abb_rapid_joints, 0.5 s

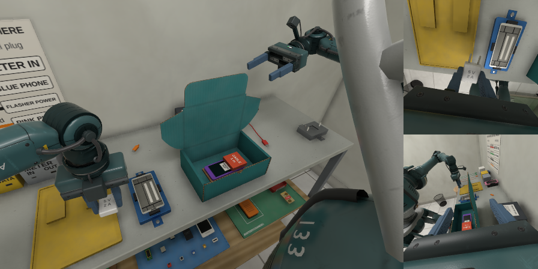R joints 105 45 -102 57 -9 88 -84, 548 -203 288, -12 95 -30, 99 12 0, 84. L joints 120 63 -116 122 -79 84 56, 380 267 104, 1 0 -100, 2 -100 0, 35. Torso joints 293. Base. Camera 79 184 499, 72 -31 -62, -37 -93 4
T_ROB_R: MoveAbsJ [104.7,45.4,-101.7,56.9,-8.6,87.8,-84.4], vmax, fine, tool0;
T_ROB_R: g_MoveTo 84.2;
T_ROB_L: MoveAbsJ [120.1,63.4,-116.2,121.6,-78.9,84.1,55.6], vmax, fine, tool0;
T_ROB_L: g_MoveTo 34.9;
Set_torso [293.2];
Set_base [0.0,0.0,0.0];

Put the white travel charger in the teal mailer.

T_ROB_L: MoveAbsJ [119.1,58.1,-111.0,119.2,-75.5,86.2,28.8], vmax, fine, tool0;
T_ROB_L: g_MoveTo 25.2;
Set_base [0.0,-0.1,0.0];
